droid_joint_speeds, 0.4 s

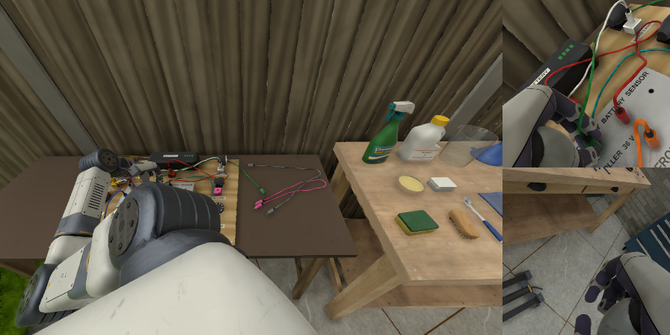R joints -46 70 68 124 79 -79 16, 392 -471 1092, 0 0 -100, 100 0 0, 6, tips 18 32 106, 18 62 108, 7 44 74, -10 40 66, -22 39 59. L joints -48 19 85 95 74 -72 -29, 41 689 880, 7 -9 -99, -78 -63 0, 2, tips 15 -38 124, 25 -56 126, 6 -55 126, -9 -40 59, -21 -39 53. Torso joints 731. Base. Head 58 43. Camera 93 71 1448, 38 62 -69, 85 -52 0

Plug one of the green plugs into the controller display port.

[0.00, 0.00, 0.00, 0.00, 0.00, 0.00, 0.00, 0.93, 0.000, 0.000, 0.000, 0.000, 0.000, 0.000, 0.000, 0.000, 0.000, 0.000, 0.000, 0.000, 0.000, 0.000, 0.000, 0.00, -0.01, 0.00, 0.01, -0.01, 0.00, 0.00, 1.00, 0.001, -0.012, -0.007, -0.001, 0.007, -0.004, -0.001, 0.008, -0.005, -0.001, -0.002, -0.003, -0.002, -0.004, -0.006, 0.000, 0.000, 0.000, 0.000, 0.00, 0.00]
